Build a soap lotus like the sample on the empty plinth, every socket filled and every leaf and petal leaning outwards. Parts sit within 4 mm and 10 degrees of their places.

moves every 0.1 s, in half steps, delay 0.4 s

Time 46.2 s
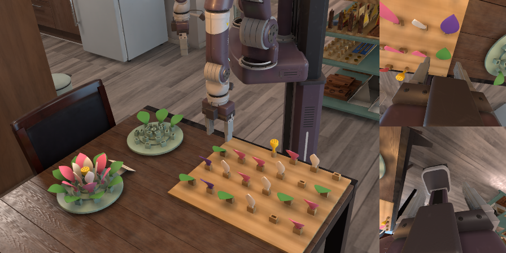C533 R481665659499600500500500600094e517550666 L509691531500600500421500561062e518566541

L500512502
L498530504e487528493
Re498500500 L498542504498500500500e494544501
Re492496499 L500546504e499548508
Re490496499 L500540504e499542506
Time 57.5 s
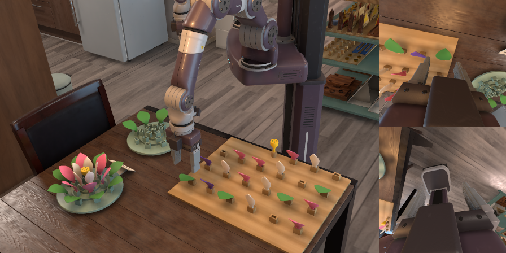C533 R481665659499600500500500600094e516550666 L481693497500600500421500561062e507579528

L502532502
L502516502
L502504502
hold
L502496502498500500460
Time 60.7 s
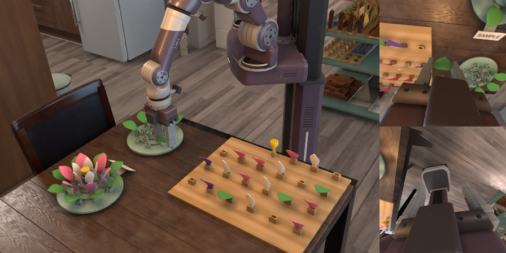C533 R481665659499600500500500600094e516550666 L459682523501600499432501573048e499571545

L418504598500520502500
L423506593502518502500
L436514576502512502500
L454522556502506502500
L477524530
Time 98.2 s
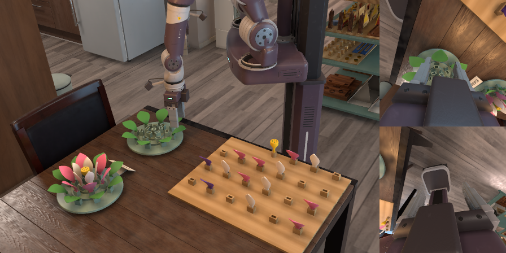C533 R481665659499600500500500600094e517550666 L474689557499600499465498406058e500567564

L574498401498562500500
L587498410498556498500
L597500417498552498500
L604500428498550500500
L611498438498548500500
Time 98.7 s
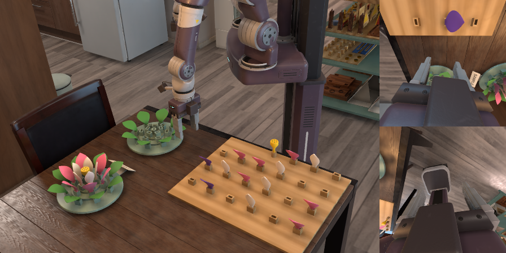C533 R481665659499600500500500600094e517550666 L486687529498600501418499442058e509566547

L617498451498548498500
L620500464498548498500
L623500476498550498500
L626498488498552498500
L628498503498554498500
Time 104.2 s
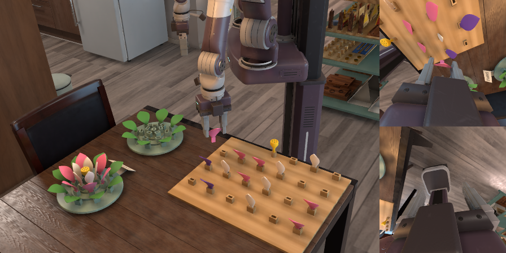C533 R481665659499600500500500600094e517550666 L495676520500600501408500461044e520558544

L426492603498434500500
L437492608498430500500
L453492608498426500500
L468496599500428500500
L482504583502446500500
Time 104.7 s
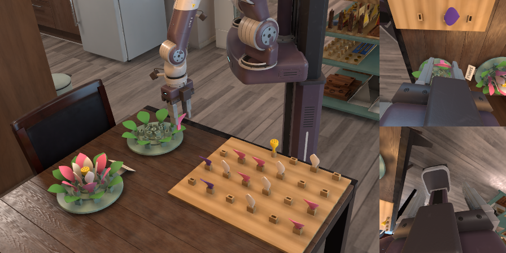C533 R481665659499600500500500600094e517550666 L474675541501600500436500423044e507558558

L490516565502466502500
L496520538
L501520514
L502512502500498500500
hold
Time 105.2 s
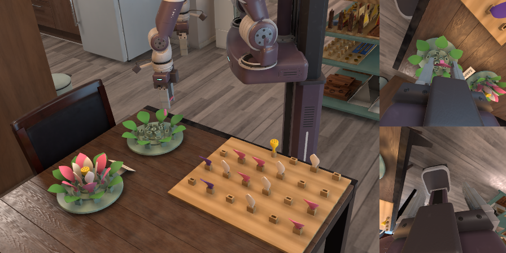C533 R481665659499600500500500600094e517550666 L466675565502600499484500401044e502559571

L502498502500500500500
hold
hold
L500510500502500502500
L500522500504498502500
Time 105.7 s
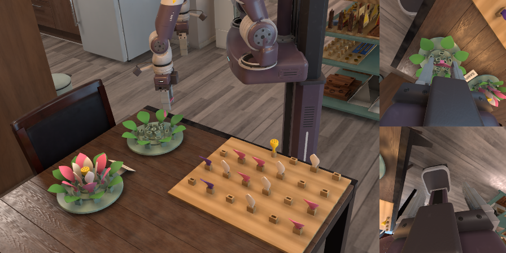C533 R481665659499600500500500600094e517550666 L466678567502600500486500401044e500561571

L502538500504498502500
L504550502504498502500
L502550502
L502540500
L502528500
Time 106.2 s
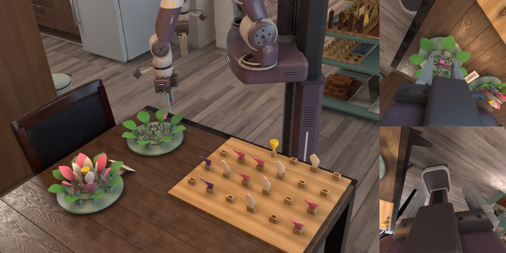C533 R481665659499600500500500600094e517550666 L466683567501600502487502401044e497564570

L502516500
hold
L502500500
hold
hold
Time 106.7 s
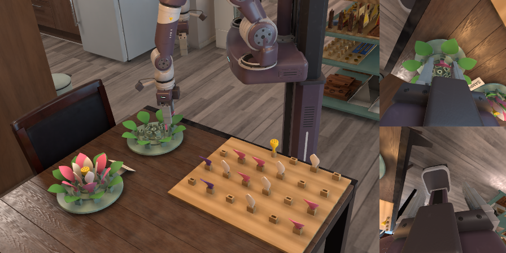C533 R481665659499600500500500600094e517550666 L466693567500600503487503401044e491571569

L502502500500500502500
L502506500
L502510500
L502512500
L502514500
L502516500
L502514500
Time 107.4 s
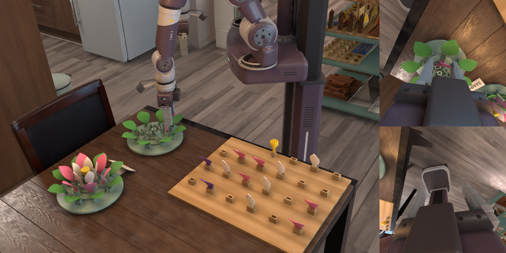C533 R481665659499600500500500600094e517550666 L466695567499600503488503401044e491572569

L502510500
hold
hold
hold
L502500500498500500510
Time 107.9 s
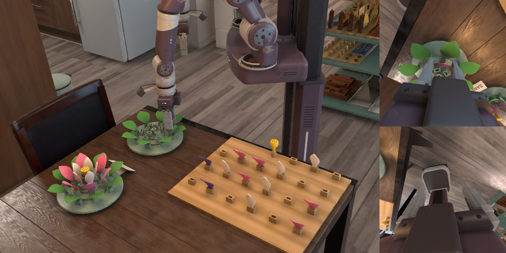C533 R481665659499600500500500600094e517550666 L466699567499600503487503401044e489575568

hold
hold
hold
hold
hold
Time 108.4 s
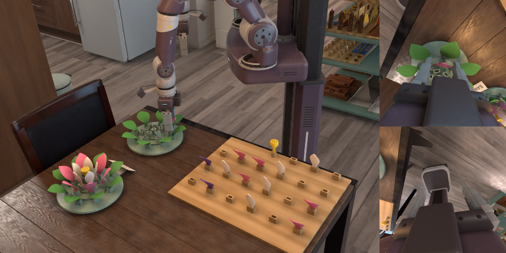C533 R481665659499600500500500600094e517550666 L466699567499600502487502401054e488576568

L502480500
L504460498
L516440483500504500500
L532430465500514500504
L552450439500538500500
L568478420500562500500
L573496413500576498500
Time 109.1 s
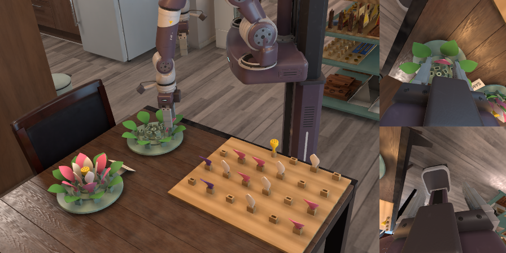C533 R481665659499600500500500600094e517550666 L467692565499600502486502401054e493570568

L571500414500578498500
L570502416498580500500
L570502416498580500500
L572502417498580500500
L572502417498580500500
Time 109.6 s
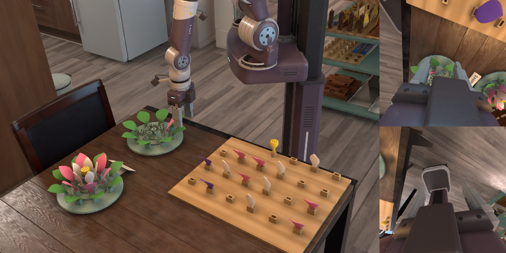C533 R481665659499600500500500600094e517550666 L483685545500600503438502422058e506563556

L570502416498580500500
L570502416498580500500
L571502414496580500500
L571504414496578500500
L571504414498576500500
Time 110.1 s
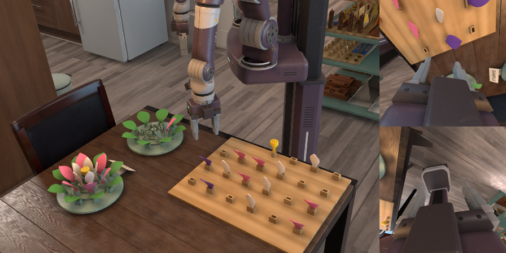C533 R481665659499600500500500600094e517550666 L501686523500600502401500483058e517564541

L570504416498570500500
L561512430498550500500
L548522444498528498500
L527524469498512498500
L509520491
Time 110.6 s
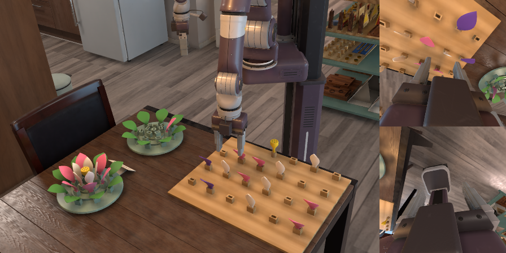C533 R481665659499600500500500600094e517550666 L519687501499600501413499550058e530567529

L502512500
hold
hold
hold
L498510504498502500500
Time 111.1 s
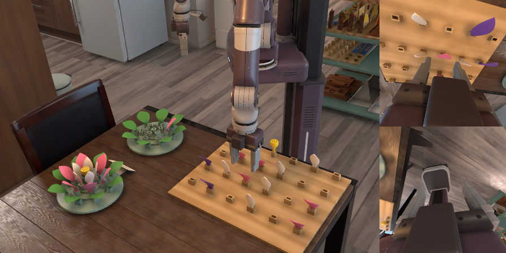C533 R481665659499600500500500600094e517550666 L525693493500600501421500561058e533572522

L493522505496502500500
L495532506
L498536504498500500500
L500534504
L500526502
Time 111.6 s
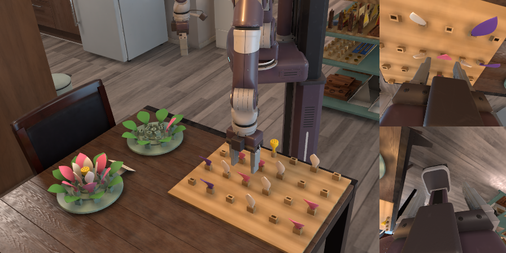C533 R481665659499600500500500600094e517550666 L524696493500600499421501561058e532574521

L500514502
hold
L502498502
L502496502500500500460
L502498502500500500460
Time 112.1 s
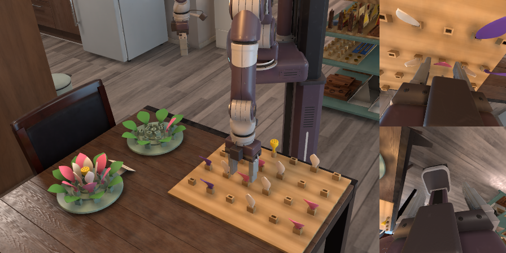C533 R481665659499600500500500600094e517550666 L524703493500600499421501561058e531580518

L500498502500500500460
L500498502500500500490
L502498500500500500490
L502498500500500500490
hold
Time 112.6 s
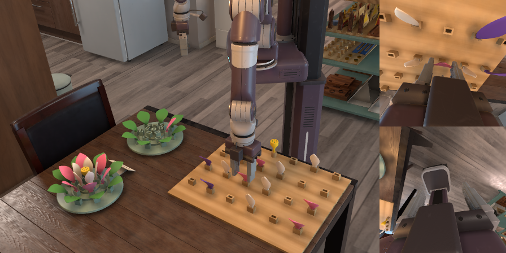C533 R481665659499600500500500600094e517550666 L524703494500600499421501561044e531580518

hold
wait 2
L500482502
L500464502
L500440502
L500422504
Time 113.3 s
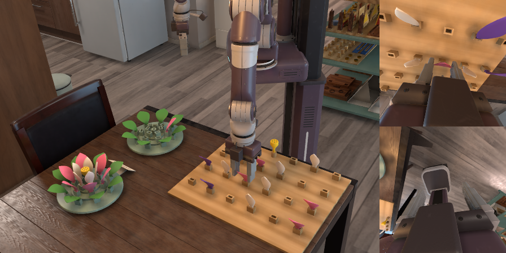C533 R481665659499600500500500600094e517550666 L524703493500600499421501561044e531580518

L486408515500498500500
L467406531500494500500
L440432554502480500500
L418464574502466500500
L407484583502458500500
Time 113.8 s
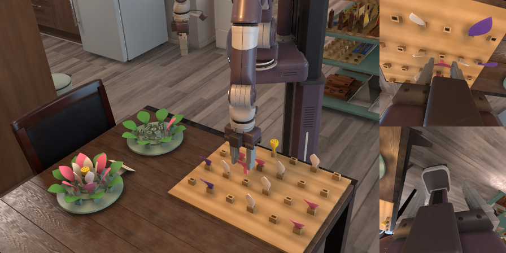C533 R481665659499600500500500600094e517550666 L522684495500600497420502560044e532568527

L407490585502454500500
L407492585502452502500
L407492587502452502500
L407492587502454502500
L407492585502454502500
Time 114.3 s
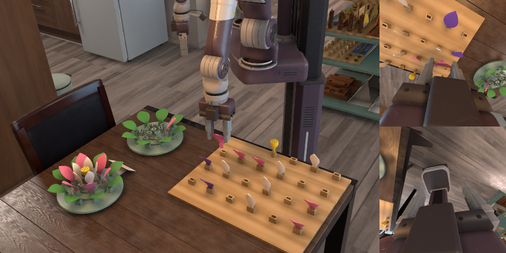C533 R481665659499600501500499600094e517550666 L500676515502600498405503530044e522559543

L407492585502452502500
L405492585502452502500
L407492585502456502500
L412494582502460502500
L427504567502472502500
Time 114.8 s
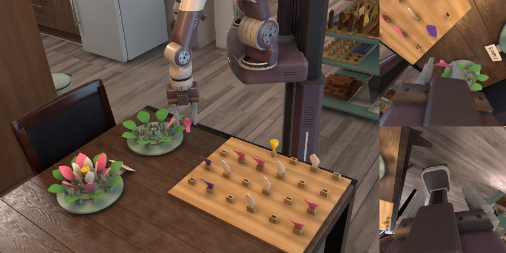C533 R481665659499600500500500600094e517550666 L475674537502600498401502488044e510559555

L449516549502484502500
L473522526
L491520509
L500512502500500502500
hold
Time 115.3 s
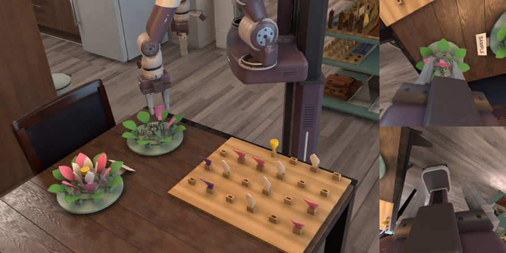C533 R481665659499600500500500600094e517550666 L457675553502600499407502463044e498563564

hold
hold
L500508500
L500522500500500502500
L502538500498500504500
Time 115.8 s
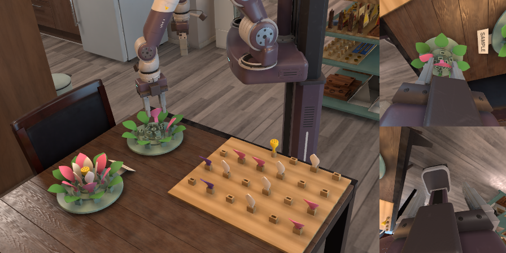C533 R481665659499600500500500600094e517550666 L456678555501600500407501462044e496565565

L502550500
L502550502
L500542502500498502500
L502528500
L504516500
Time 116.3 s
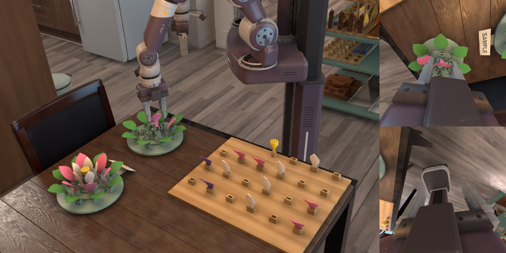C533 R481665659499600500500500600094e517550666 L456687554500600499407500462044e493570564

L502506500
hold
hold
hold
L502502500
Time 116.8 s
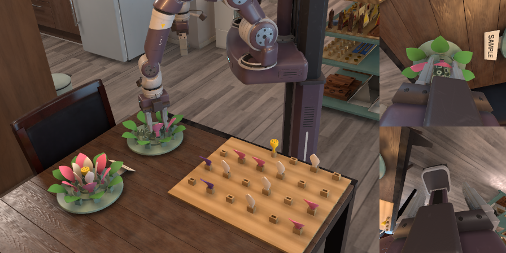C533 R481665659499600500500500600094e517550666 L456693554499600499408499462044e489575563

L502506502500502500500
L502508502
L502510500
L502514500
L502516500
L502514500
L502510500
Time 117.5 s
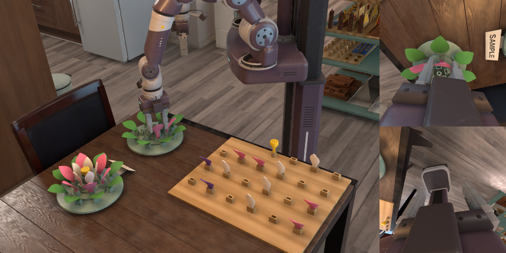C533 R481665659499600500500500600094e517550666 L456695555500600499407499462044e488577563

hold
hold
hold
L502498500500500500510
hold
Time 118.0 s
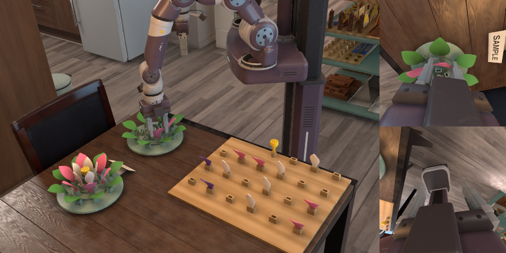C533 R481665659499600500500500600094e517550666 L456699554500600499407499462044e487579562

hold
hold
L500498502
hold
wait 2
L502482500
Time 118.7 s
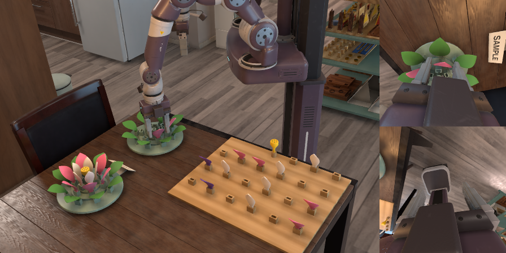C533 R481665659499600500500500600094e517550666 L456699554500600499407499462054e487579562

L504462498
L515440485
L531430469500502500505
L556448441500508500500
L576476417498516498500
